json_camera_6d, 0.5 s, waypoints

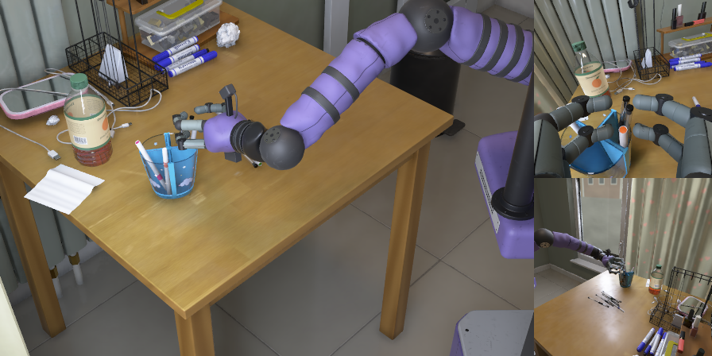R -148 -108 1517, -69 -23 68, 72 -33 61, 20, tips 18 -18 130, 18 18 130, -18 19 131, -18 -19 131. Camera 1049, -2 -76 -65
{"arm": {"position": [-0.148, -0.108, 1.517], "rotation": [-0.089, -0.915, -0.393, 0.715, -0.333, 0.614], "gripper": 0.020, "thumb": [0.018, -0.018, 0.130], "index": [0.018, 0.018, 0.130], "middle": [-0.018, 0.019, 0.131], "ring": [-0.018, -0.019, 0.131]}}

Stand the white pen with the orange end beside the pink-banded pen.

{"arm": {"position": [-0.149, -0.106, 1.517], "rotation": [-0.090, -0.915, -0.393, 0.715, -0.334, 0.615], "gripper": 0.013, "thumb": [0.018, -0.013, 0.130], "index": [0.018, 0.014, 0.130], "middle": [-0.018, 0.015, 0.131], "ring": [-0.018, -0.015, 0.131]}}
